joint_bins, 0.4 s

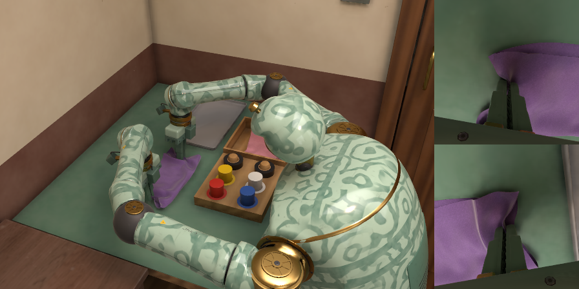R joints 118 37 -91 82 131 -107 78, 652 -205 16, 1 10 -99, 1 -99 -10, 2. L joints 118 7 -92 68 131 -105 94, 637 -3 16, -1 -9 -100, 1 -100 9, 3. Torso joints 95. Base. Camera -38 807 955, 39 -70 -59, -88 -47 -3

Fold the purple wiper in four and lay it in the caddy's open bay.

149 123 130 117 160 107 135 10 147 122 135 115 153 110 132 0 129 128 128 128
